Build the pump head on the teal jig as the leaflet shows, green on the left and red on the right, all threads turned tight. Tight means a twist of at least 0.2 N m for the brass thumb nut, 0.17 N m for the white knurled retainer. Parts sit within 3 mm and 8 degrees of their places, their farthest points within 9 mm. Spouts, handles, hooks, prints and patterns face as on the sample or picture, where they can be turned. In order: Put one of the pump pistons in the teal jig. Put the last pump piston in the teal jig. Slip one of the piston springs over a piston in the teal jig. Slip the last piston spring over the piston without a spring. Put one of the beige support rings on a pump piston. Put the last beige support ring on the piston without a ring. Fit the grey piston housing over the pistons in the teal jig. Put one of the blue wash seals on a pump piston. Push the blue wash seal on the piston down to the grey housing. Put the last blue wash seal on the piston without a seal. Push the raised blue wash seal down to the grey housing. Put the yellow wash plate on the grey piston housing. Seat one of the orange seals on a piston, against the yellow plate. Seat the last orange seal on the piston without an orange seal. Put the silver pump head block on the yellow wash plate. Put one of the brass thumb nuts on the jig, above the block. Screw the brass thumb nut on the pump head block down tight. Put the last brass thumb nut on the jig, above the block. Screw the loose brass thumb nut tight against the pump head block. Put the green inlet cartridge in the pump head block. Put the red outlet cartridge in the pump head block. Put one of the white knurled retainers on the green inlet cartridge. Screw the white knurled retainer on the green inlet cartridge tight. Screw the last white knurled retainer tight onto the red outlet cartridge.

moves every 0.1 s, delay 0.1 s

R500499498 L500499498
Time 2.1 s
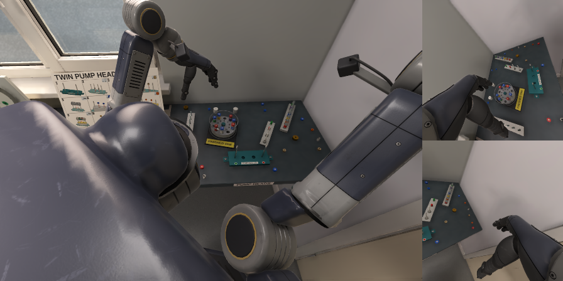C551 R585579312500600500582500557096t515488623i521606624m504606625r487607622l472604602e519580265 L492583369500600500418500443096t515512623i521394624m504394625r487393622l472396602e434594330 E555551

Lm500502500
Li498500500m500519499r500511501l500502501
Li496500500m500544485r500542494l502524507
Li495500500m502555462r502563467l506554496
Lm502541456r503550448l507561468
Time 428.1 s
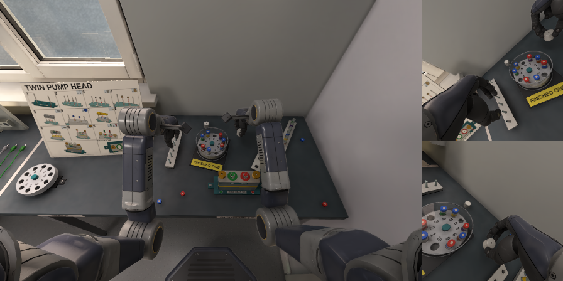C552 R532632362499600501487499599018t515530624i524562626m506563625r490541557l478541551e545628275 L466626350500600500487500401031t515476624i524430625m506430625r490460566l478461559e456630271 E500552

R512485463
R509490472
R506493482
R503496491
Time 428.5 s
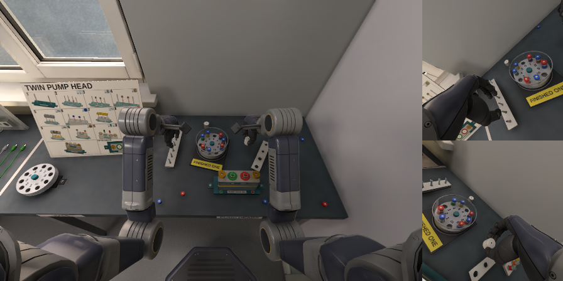C552 R536627350499600501487499599018t515530624i524562626m506563625r490542556l478541551e546630270 L466626350500600500487500401031t515476624i524430625m506430625r490460566l478461559e456630271 E500552

hold
R500500499
hold
L501500500t500502500i500498500m500498500
L505502506
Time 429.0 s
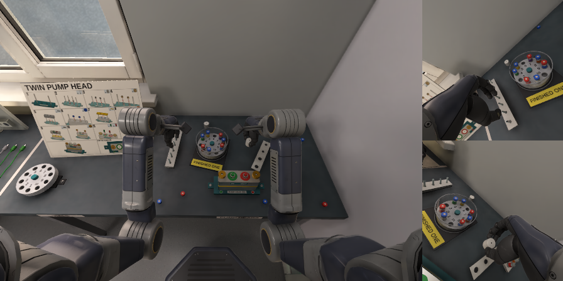C552 R536627349499600500487500599018t515530624i524562626m506563625r490542556l478541551e546630270 L466626350500600500487500401031t515476624i524430625m506430625r490460566l478461559e456630271 E500552

L510504515i500499500
L516508525
L521511533
L525512538
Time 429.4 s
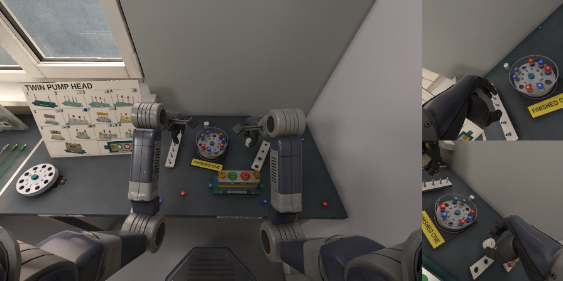C552 R536627350499600500487500599018t515530624i524562626m506563625r490542556l478541551e546630270 L472630361500600499487499401034t515478624i524429625m507428625r490460566l478461559e458627276 E500552

L527513540
L527513541
L527513541
L527513541501501500500
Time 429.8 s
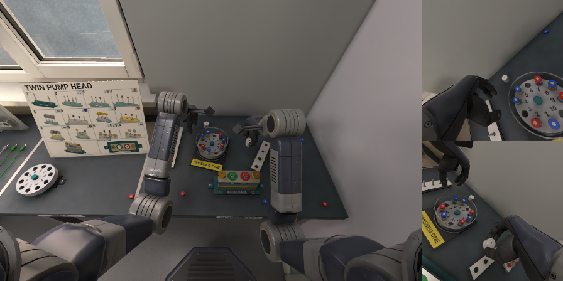C552 R536627349499600500487499599018t515530624i524562626m506563625r490542556l478541551e546630270 L484636379499600499487499401034t515478624i524429625m507428625r490460566l478461559e462620287 E500552

L527513540
L524513536
L519513530
L511513518
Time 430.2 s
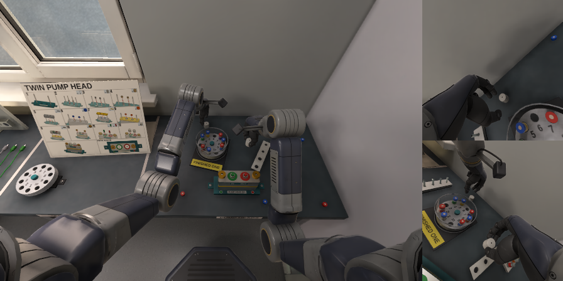C552 R536627349499600500487499599018t515530624i524562626m506563625r490542556l478541551e546630269 L494642395499600499486499401034t515478624i524429625m507428625r490460566l478461559e467610297 E500552

L505512507
L502507501501500499500
L500502499
hold
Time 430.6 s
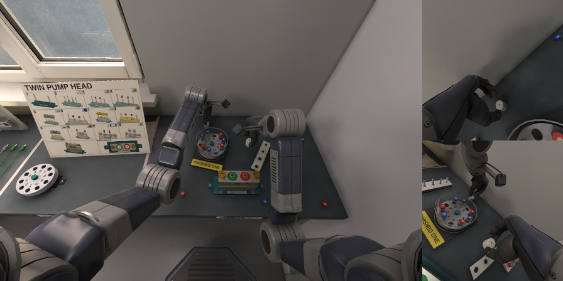C552 R536627349499600500487499599018t515530624i524562626m506563625r490542556l478541551e546630269 L496646397500600499485499401034t515478624i524429625m507428625r490460566l478461559e467608298 E500552

hold
hold
L499507500501500500500
L498515500
L498517499
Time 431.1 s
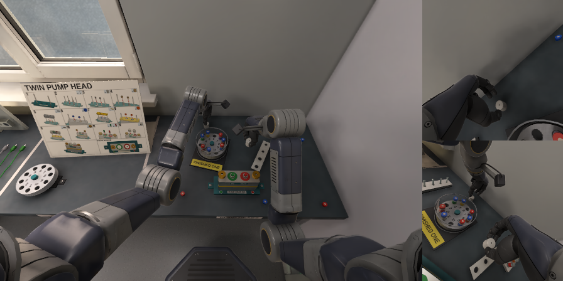C552 R536627349499600500487500599018t515530624i524562626m506563625r490542556l478541551e546630269 L495648397500600500485500401034t515478624i524429625m507428625r490460566l478461559e467609298 E500552

L499514499
L500508499
hold
hold
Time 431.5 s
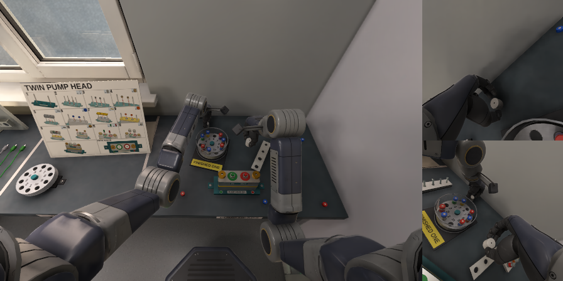C552 R536627349499600500487500599018t515530624i524562626m506563625r490542556l478541551e546630269 L495653397500600500486500401034t515478624i524429625m507428625r490460566l478461559e467610297 E500552

Lt500495500i500504500m500504500
Li500505500
Lt500495500i500505500m500505500
Lt500495500i500505500m500505500
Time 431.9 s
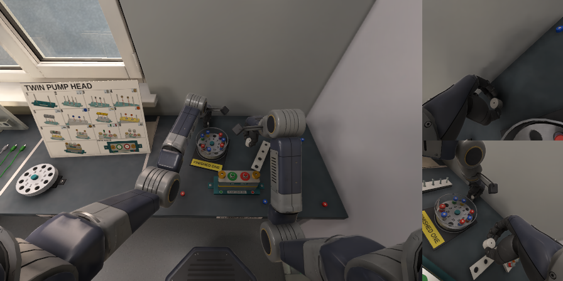C552 R536627349499600500487500599018t515530624i524562626m506563625r490542556l478541551e546630269 L495653397500600500485500401025t515473624i524433625m506432625r490460566l478461559e467610297 E500552

Lt500496500i500505500m500505500
Lt500496500i500505500m500505500
Lt500499500i500501500m499500500
Lt500494498i499502499m500501499r500500499
Lt501489497i499504498m500503498r500500497l501499498
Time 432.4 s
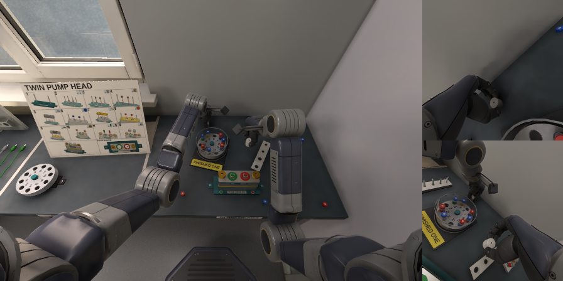C552 R536627349499600500487500599018t515530624i524562626m506563625r490542556l478541551e546630269 L495653397500600500485500401020t515472625i524437626m506436626r490460566l478461559e467610297 E500552

Lt501488496i499506498m500505498
Lr500500497l501500497
Lm500505498r500500497l500500498
Ll500500498
